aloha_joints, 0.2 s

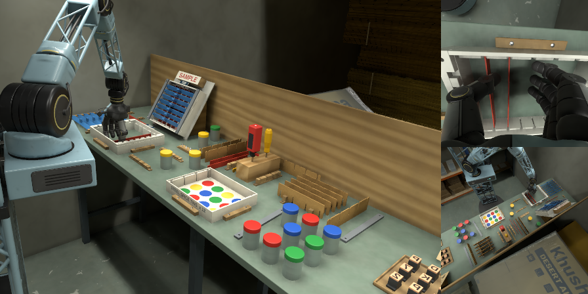R joints -58 51 3 92 1 33 -43, 415 654 39, -1 8 -100, -20 98 8, 60, tips 0 -40 174, 30 43 178, 0 43 178, -30 43 178. Torso joints 594. Base. Camera 17 -1020 672, 47 80 -37, 87 -48 6
[-1.010, 0.898, 0.060, 1.611, 0.015, 0.568, -0.744, 0.39, 0.000, -0.040, 0.174, 0.030, 0.043, 0.178, 0.000, 0.043, 0.178, -0.030, 0.043, 0.178, 0.594, 0.000, 0.000, 0.000]

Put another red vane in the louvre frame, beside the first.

[-0.993, 0.884, 0.066, 1.636, 0.017, 0.560, -0.755, 0.63, 0.000, -0.076, 0.174, 0.030, 0.043, 0.178, 0.000, 0.043, 0.178, -0.030, 0.043, 0.178, 0.594, 0.000, 0.000, 0.000]
